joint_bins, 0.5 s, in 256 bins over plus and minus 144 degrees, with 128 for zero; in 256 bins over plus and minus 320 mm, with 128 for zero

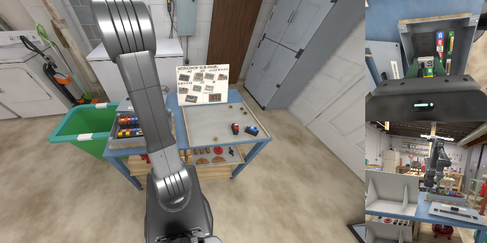R joints -15 30 92 0 58 -72, 511 50 146, 0 0 -100, -100 6 0, 39. Torso joints 457. Camera -91 -14 667, 66 -12 -74, -18 -98 0

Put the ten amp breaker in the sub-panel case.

128 129 129 128 126 128 0 128
